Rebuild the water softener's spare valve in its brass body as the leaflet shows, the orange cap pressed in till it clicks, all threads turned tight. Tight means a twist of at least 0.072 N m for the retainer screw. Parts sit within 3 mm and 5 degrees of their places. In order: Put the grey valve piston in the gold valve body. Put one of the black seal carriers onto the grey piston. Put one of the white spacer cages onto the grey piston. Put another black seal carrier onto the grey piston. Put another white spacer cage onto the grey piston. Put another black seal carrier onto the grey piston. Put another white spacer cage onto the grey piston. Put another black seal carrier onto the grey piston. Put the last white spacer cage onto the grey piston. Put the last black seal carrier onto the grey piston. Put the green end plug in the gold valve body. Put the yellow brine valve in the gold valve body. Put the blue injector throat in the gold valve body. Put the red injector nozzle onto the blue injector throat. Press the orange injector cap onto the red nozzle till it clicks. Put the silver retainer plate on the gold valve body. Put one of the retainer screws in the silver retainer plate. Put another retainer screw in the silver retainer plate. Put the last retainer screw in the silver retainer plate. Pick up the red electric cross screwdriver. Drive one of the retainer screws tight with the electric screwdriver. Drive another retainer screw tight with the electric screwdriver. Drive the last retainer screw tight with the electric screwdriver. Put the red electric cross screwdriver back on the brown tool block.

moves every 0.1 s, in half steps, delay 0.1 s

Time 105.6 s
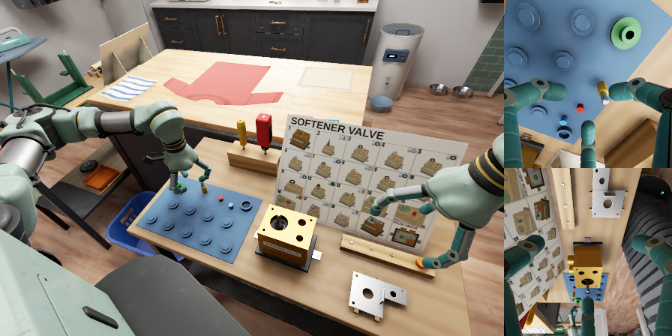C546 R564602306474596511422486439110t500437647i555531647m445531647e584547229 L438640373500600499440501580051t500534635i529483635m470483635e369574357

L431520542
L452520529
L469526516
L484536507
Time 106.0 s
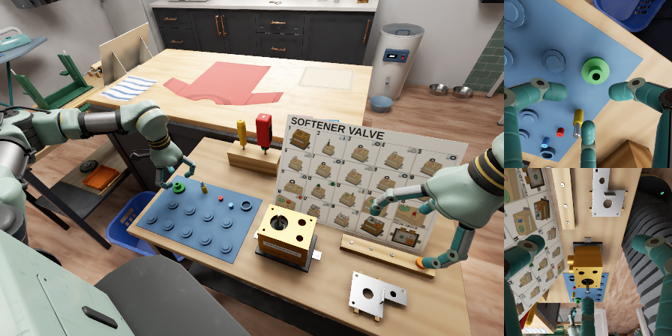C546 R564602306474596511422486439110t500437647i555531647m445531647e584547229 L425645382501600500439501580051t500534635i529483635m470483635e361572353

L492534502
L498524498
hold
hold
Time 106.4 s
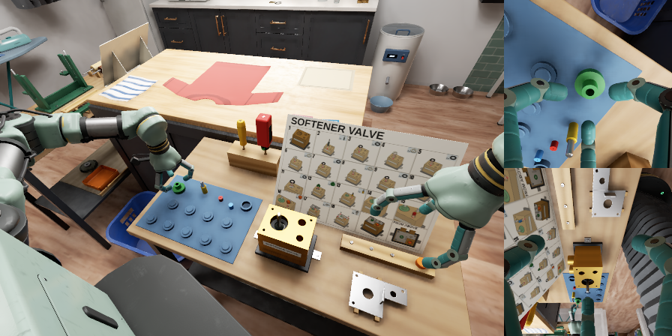C546 R564602306474596510422486439110t500437647i555531647m445531647e584547229 L422651383500600500439501580051t500534635i529483635m470483635e361573353

hold
L500512498t500496498i497502498m504502498
L498528498t500498499i498501499m503501499
L498542498t500495498i494503498m507503498
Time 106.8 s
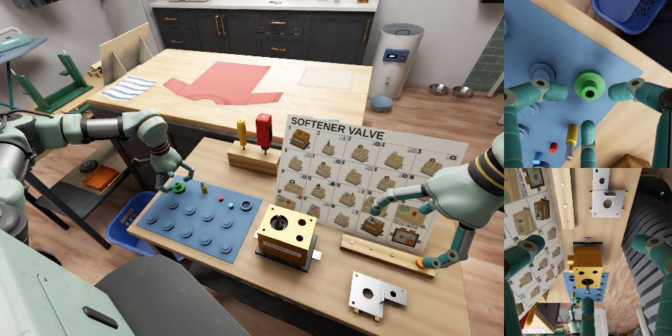C546 R564602306474596511422486439110t500437647i555531647m445531647e584547229 L422652383500600500439500580048t500532634i528484634m472484634e361573353

L498540498t500499500i501500500m500499500
L498528498t500497498i495503497m505503497
Lt500501499i500500499m500500499
Lt500501500i496502498m503502498
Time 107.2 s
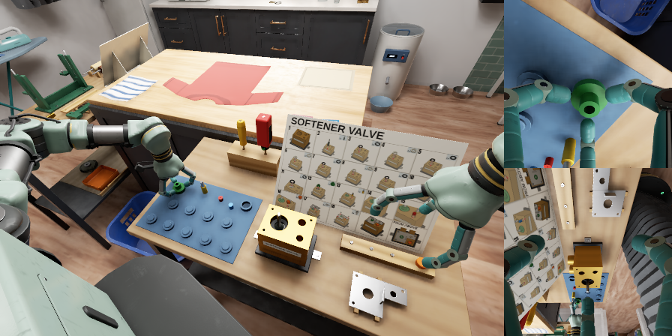C546 R564602306474596511422486439110t500437647i555531647m445531647e584547229 L422659383500600500439501580041t500529633i525486632m476486632e362576353

Lt500500501i501499501m498499501
Lt500499500
Lt500495500i497501501m502502501
Lt500494499i496502500m504502500
Lt500495500i496503500m504503500
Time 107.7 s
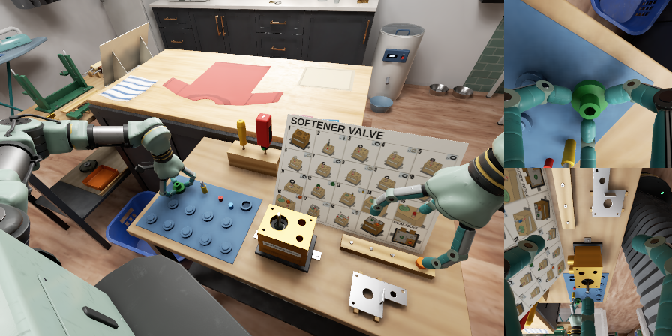C546 R564602306474596511422486439110t500437647i555531647m445531647e584547229 L422659383500600500439500580038t500527633i523486633m476486633e362576353

Lt500496500i496503500m504502500
Li496503500m504502500
Lt500497500i496502500m504502500
Lt500497500i496502500m504502500
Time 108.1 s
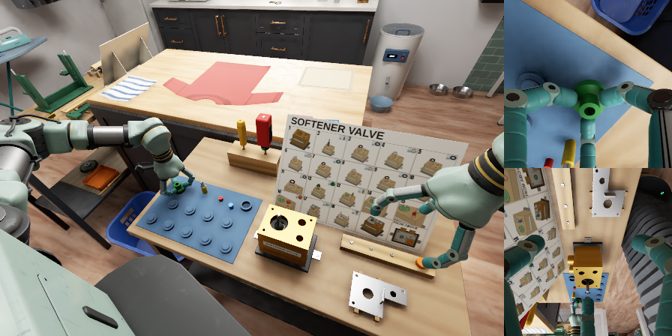C546 R564602306474596511422486439110t500437647i555531647m445531647e584547229 L422659383500600500439500580027t500522633i518490633m481489632e362576353

Lt500496500i496502500m504503500
Lt500496500i496502500m504503500
Lt500496500i496503500m504503500
Lt500501500i499500500m501500500
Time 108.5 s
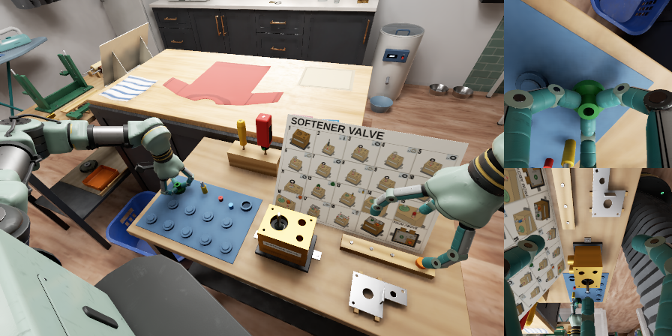C546 R564602306474596511422486439110t500437647i555531647m445531647e584547229 L422659383500600500439500580018t500518633i514492633m485492633e362576353

Lt500498498i496503497m504502497
Lt500495496i492505494m508505494
Lt500492495i489506492m511506492
L500494498
L500476496i490505493m509504494
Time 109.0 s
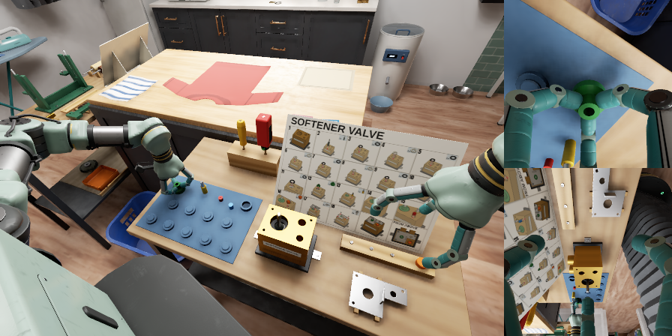C546 R564602306474596511422486439110t500437647i555531647m445531647e584547229 L422659383500600500439500580016t500518632i513493632m486493632e362576353

L504458494
L511444491
L517444487
L527446480
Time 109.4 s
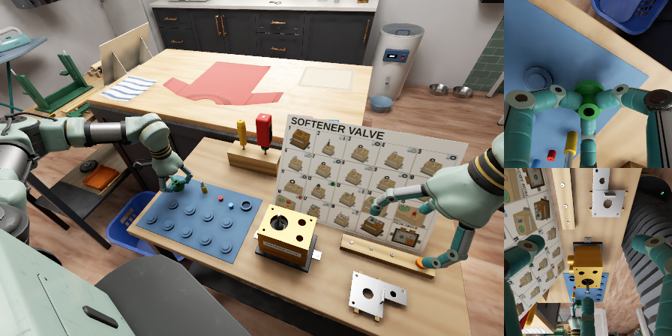C546 R564602306474596510422486439110t500437647i555531647m445531647e584547229 L423654383500600500439500580016t500517632i513493632m486493632e362574353

L536450474
L544454468
L546460469
L546466469
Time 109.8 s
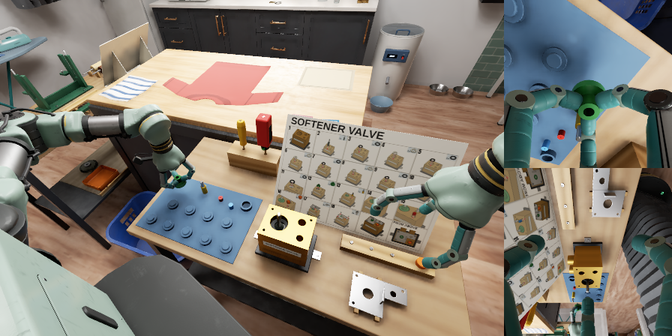C546 R564602306474596511422486439110t500437647i555531647m445531647e584547229 L428646379500600500439500580016t500517632i513493632m486493632e363573354

L550470465
L565468456e551506527
L583462443e570508534
L600458434e592506541
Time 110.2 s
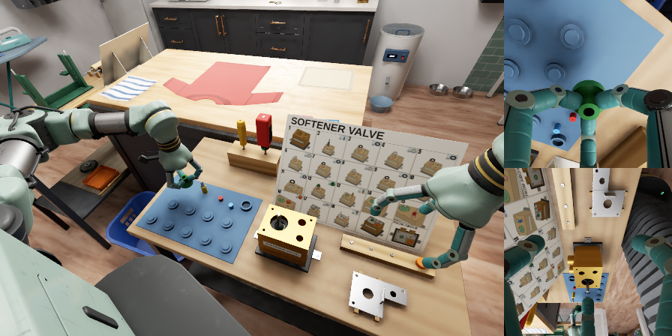C546 R564602306474596510422486439110t500437647i555531647m445531647e584547229 L437641374500600500439500580016t500517632i513493632m486493632e368574357

L608456428e606508542
L612456424e616508541
L614454424e626508535
L614454424
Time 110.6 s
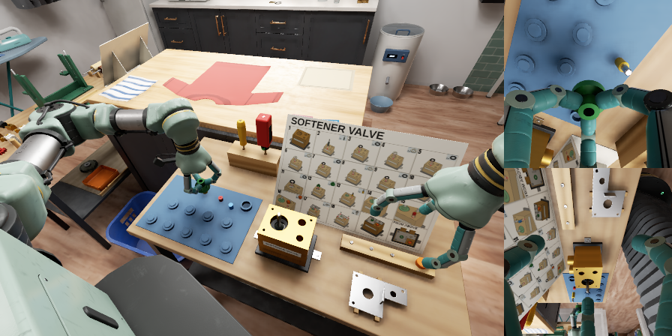C546 R564602306474596510422486439110t500437647i555531647m445531647e584547229 L454634363500600500439500580016t500517632i513493632m486493632e384575364

L612454424
L612456424
L612456424
L612454424
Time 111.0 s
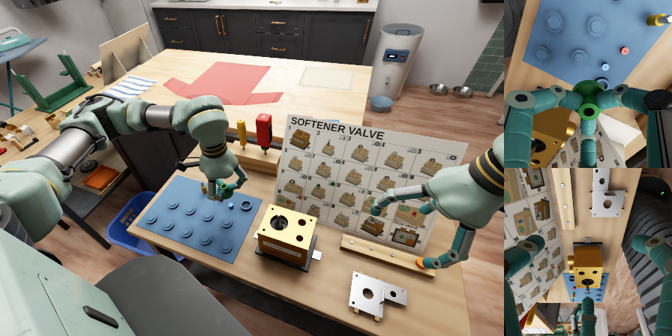C546 R564602306474596511422486439110t500437647i555531647m445531647e584547229 L473627350500600500439500580016t500517632i513493632m486493632e406575368

L610454424
L608456428
L602460432
L583474443
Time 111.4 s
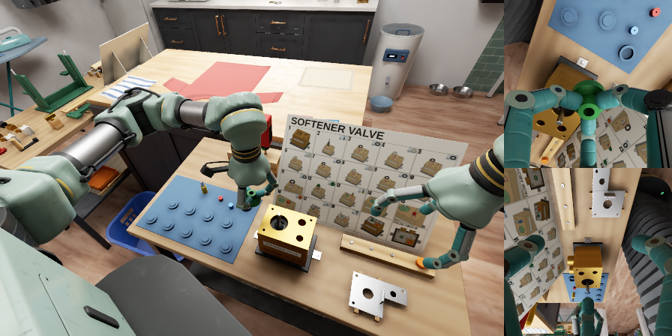C546 R564602306474596511422486439110t500437647i555531647m445531647e584547229 L493620338500600500439500580016t500517632i513493632m486493632e430572367

L563490455
L538512472
L519526485
L506526494
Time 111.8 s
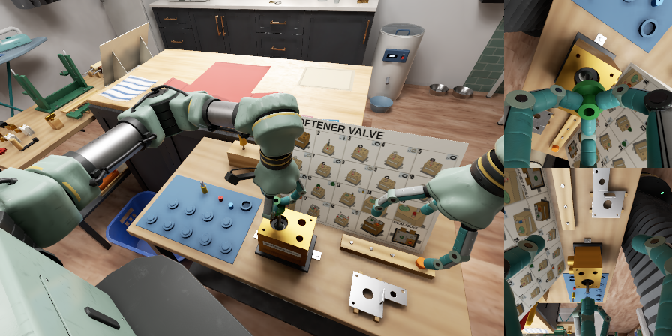C546 R565602306474596511422486439110t500437647i555531647m445531647e584547229 L506617330500600500439500580016t500517632i513493632m486493632e445571363

hold
hold
hold
hold
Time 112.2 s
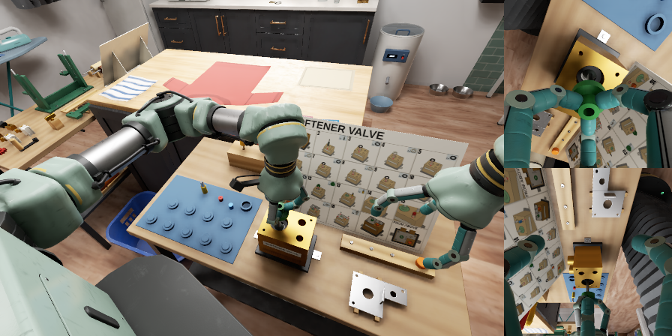C546 R564602306474596511422486439110t500437647i555531647m445531647e584547229 L507621329500600500439500580016t500517632i513493632m486493632e446573362

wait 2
L494498502
hold
Li491506493
hold
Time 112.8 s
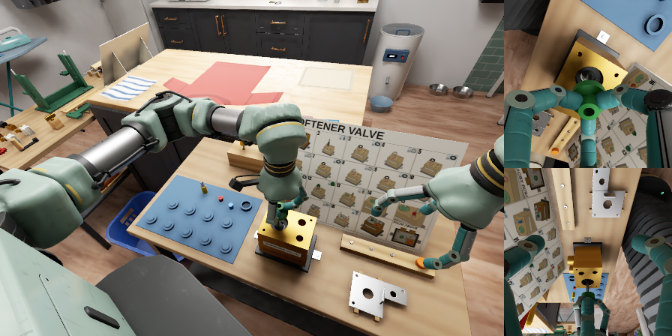C546 R564602306474596511422486439110t500437647i555531647m445531647e584547229 L506621330500600500439500580016t500517632i513493632m486493632e445574362

hold
L498504500
L498512500
L498518500
L498516500
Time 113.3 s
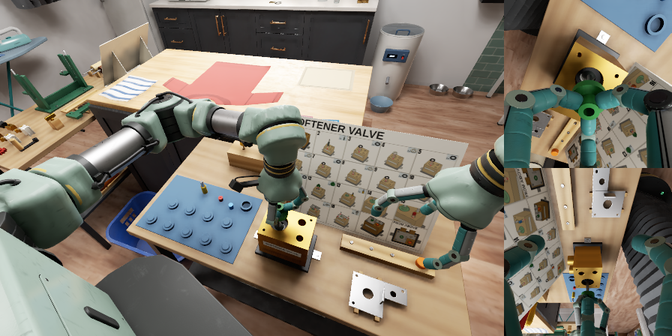C546 R564602306474596511422486439110t500437647i555531647m445531647e584547229 L506622330500600500439500580016t500517632i513493632m487493632e445574362

L498510500
hold
hold
hold
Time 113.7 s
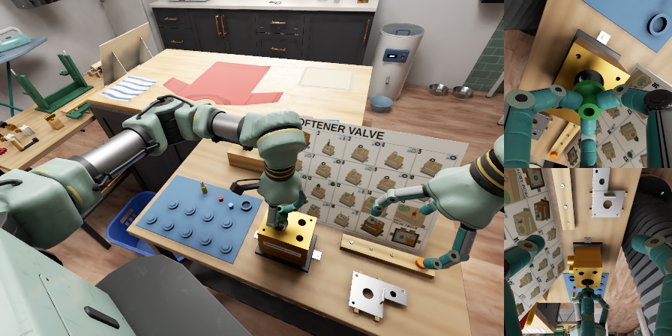C546 R564602306474596511422486439110t500437647i555531647m445531647e584547229 L506624330500600500439500580016t500517632i513493632m487493632e445576362

L496510498
L496522498
L496532500
L498534500
L498536500
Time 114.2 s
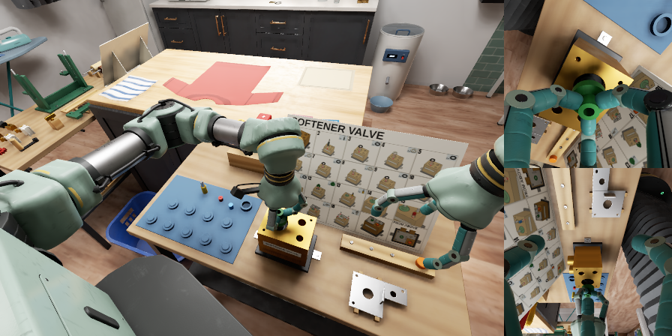C546 R564602306474596511422486439110t500437647i555531647m445531647e584547229 L506628330500600500439500580016t500517632i513493632m487493632e445578362

L498536498
L496532498
L498524500
L498514500
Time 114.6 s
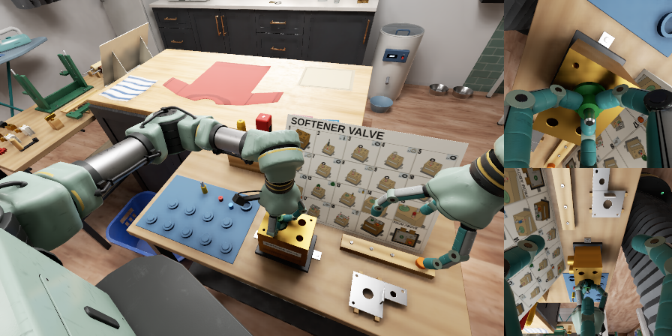C546 R564602306474596511422486439110t500437647i555531647m445531647e584547229 L506634330500600500440500580016t500517632i513493632m487493632e444582361

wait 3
Lt500497499i495503497m505502498
L498496498t500499500i499500500m501500500
Lt500502500i501499500m499499500
L496498498t500503500i502499500m498499500
Lt500504499i503498499m497498499
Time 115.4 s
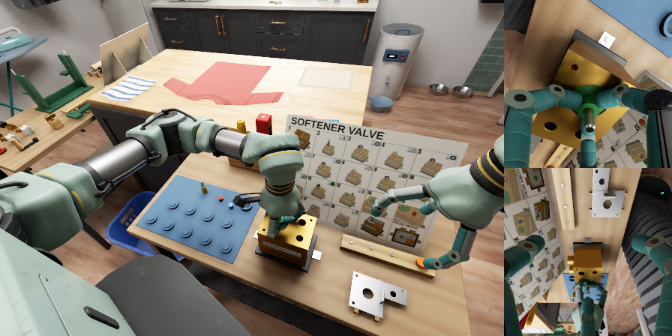C546 R564602306474596511422486439110t500437647i555531647m445531647e584547229 L506635330500600500439500580018t500518632i514492632m486492632e444583361

L496494500t500507501i507496500m493496500
L498474500t500504500
L498450500
L494430502
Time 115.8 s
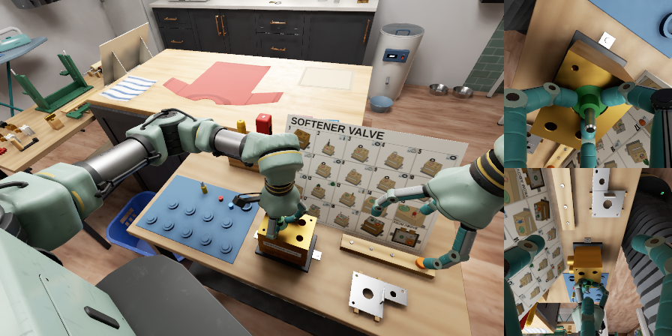C546 R564602306474596511422486439110t500437647i555531647m445531647e584547229 L506635330500600500439500580031t500525632i520489632m480489632e444583361

L488424505
L473440518
L456466532
L433498552
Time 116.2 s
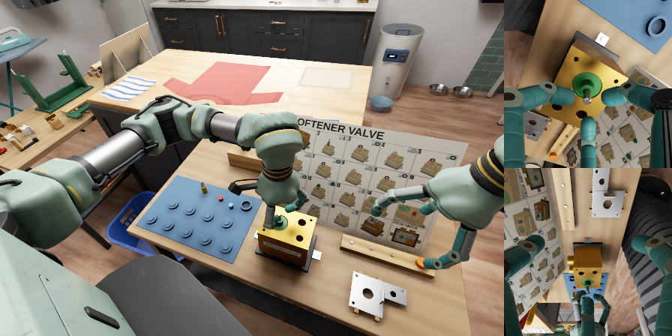C546 R564602306474596511422486439110t500437647i555531647m445531647e584547229 L505624331500600500440500580034t500525632i522488632m478488632e443575363

L414520567
L401534579
L395540582
L393540582
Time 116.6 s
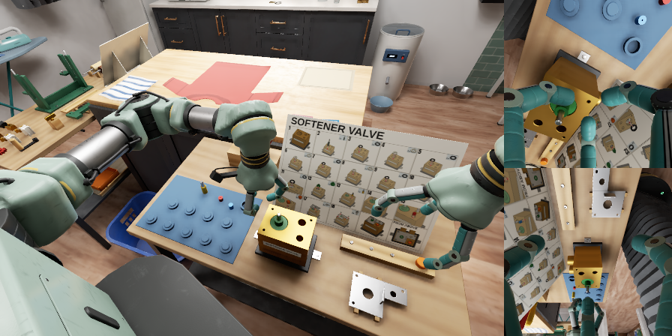C546 R564602306474596511422486439110t500437647i555531647m445531647e584547229 L493625341500600500440500580034t500525632i522488632m478488632e428575367

L393540582
L393540582
L393540582
L393540582
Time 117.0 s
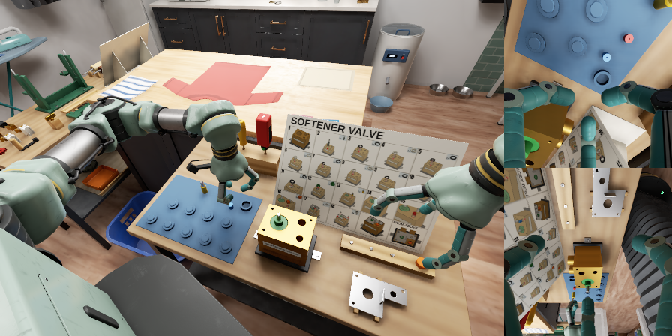C546 R564602306474596511422486439110t500437647i555531647m445531647e584547229 L475632355500600500439501580034t500525632i522488632m478488632e405577368

L395538582
L399538580
L404536575
L420528562
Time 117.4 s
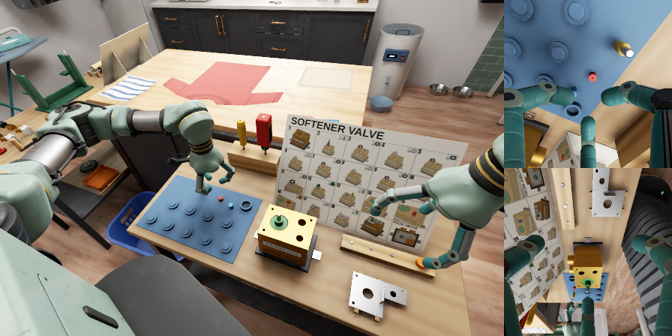C546 R564602306474596511422486439110t500437647i555531647m445531647e584547229 L457640369500600499439501580034t500525632i522488632m478488632e387577364

L441520545
L467510524
hold
hold
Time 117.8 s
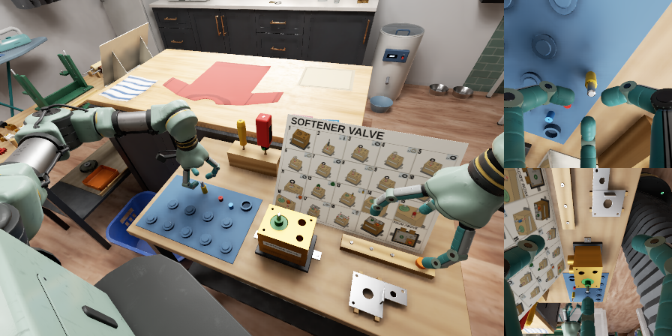C546 R564602306474596511422486439110t500437647i555531647m445531647e584547229 L446644378500600499440501580034t500525632i522488632m478488632e378577361

hold
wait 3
L502496496
hold
hold
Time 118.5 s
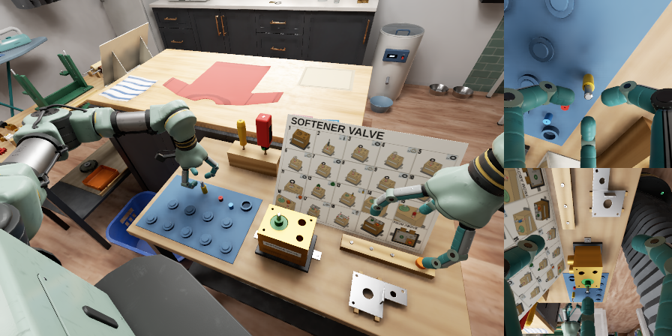C546 R564602306474596511422486439110t500437647i555531647m445531647e584547229 L445644379500600500439500580034t500525632i522488632m478488632e377577361

hold
hold
L500514498
L502530498
L502542496
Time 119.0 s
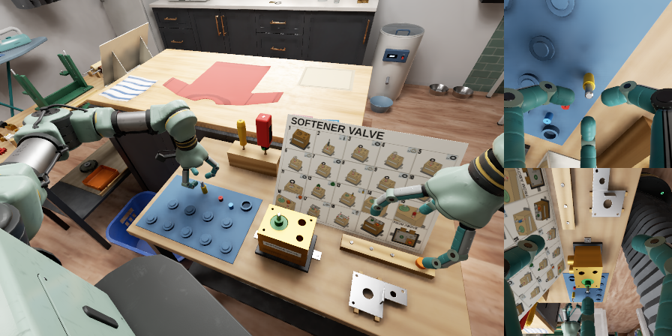C546 R564602306474596511422486439110t500437647i555531647m445531647e584547229 L446645379500600500439500580034t500525632i522488632m478488632e377577361

L502542496
L500528496
hold
hold
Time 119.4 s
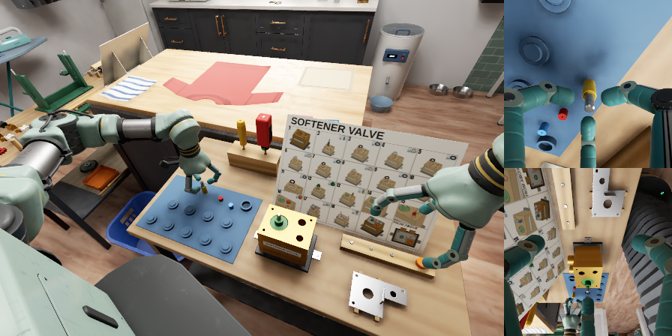C546 R564602306474596511422486439110t500437647i555531647m445531647e584547229 L446652378500600500439500580034t500525632i522488632m478488632e379580361

hold
Lt500496500i497502500m503501500
Lt500495500i496502500m504502500
Li496502500
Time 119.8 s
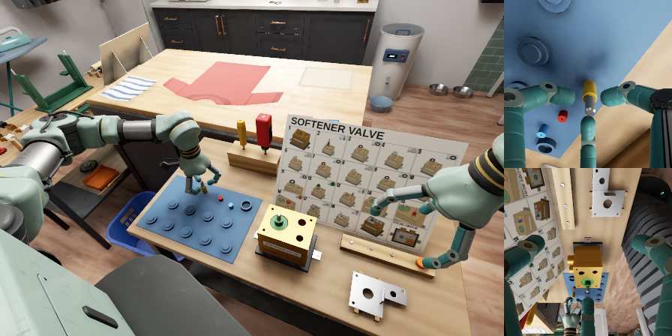C546 R564602306474596511422486439110t500437647i555531647m445531647e584547229 L446652378500600500439500580031t500523632i521488632m479488632e378580360

Lt500497500i496502500m504502500
Lt500498500i496502500m504502500
Lt500498500i496502500m504502500
Lt500497500i496502500m504502500
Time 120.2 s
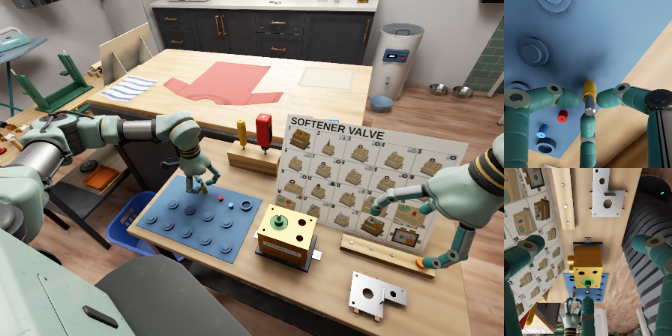C546 R564602306474596511422486439110t500437647i555531647m445531647e584547229 L446652378500600500439500580021t500519632i516491632m484491632e378580360

Lt500497500i496502500m504502500
Lt500496500i496502500m504502500
Lt500496500i496503500m504502500
Lt500496500i496503500m504503500
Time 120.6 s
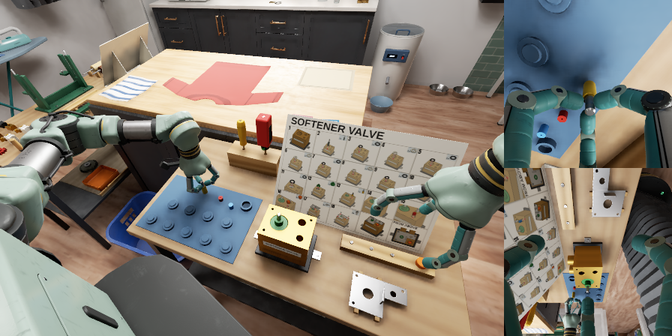C546 R564602306474596511422486439110t500437647i555531647m445531647e584547229 L446652378500600500439500580012t500515632i512493633m488493632e378580360

Lt500496500i496503500m504503500
Lt500501500i499500500m500501500
L500498498t500499498i497502497m503502497
Lt500496496i493504494m507504494
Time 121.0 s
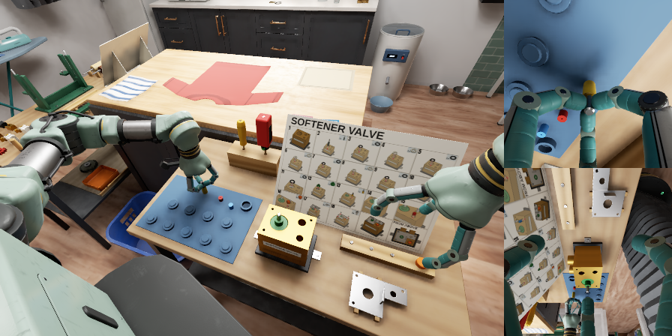C546 R564602306474596511422486439110t500437647i555531647m445531647e584547229 L446652378500600500439500580008t500514633i510495633m490494633e378580360

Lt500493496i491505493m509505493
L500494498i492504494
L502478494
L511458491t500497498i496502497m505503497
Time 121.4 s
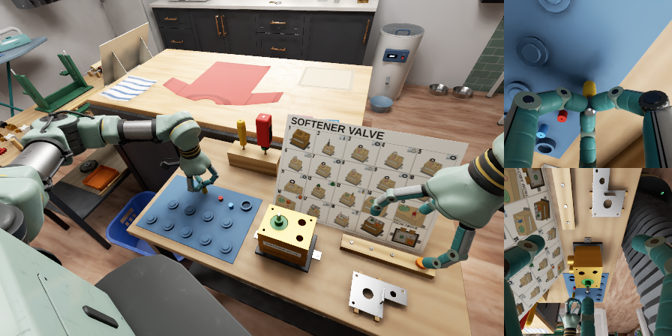C546 R564602306474596511422486439110t500437647i555531647m445531647e584547229 L446652378500600500439500580006t500512631i508495632m491494632e379580361

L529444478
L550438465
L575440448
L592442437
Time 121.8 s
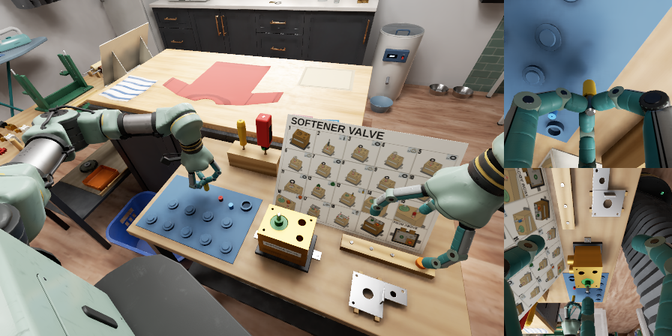C546 R564602306474596511422486439110t500437647i555531647m445531647e584547229 L451644375500600500439500580006t500513632i508495631m492493632e381578362

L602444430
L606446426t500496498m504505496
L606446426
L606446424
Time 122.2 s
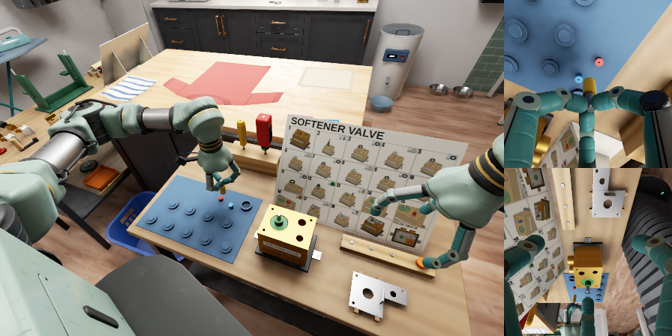C546 R564602306474596510422486439110t500437647i555531647m445531647e584547229 L468635364500600500439500580006t500513632i508495631m492493632e395577366

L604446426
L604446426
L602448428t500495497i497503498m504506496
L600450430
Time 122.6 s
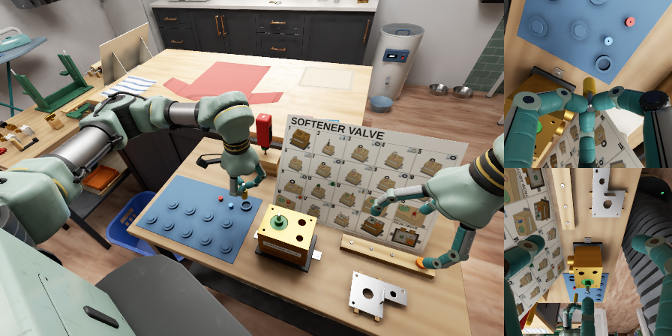C546 R564602306474596511422486439110t500437647i555531647m445531647e584547229 L486626352500600500439500580006t500513632i508495631m491494632e416575368

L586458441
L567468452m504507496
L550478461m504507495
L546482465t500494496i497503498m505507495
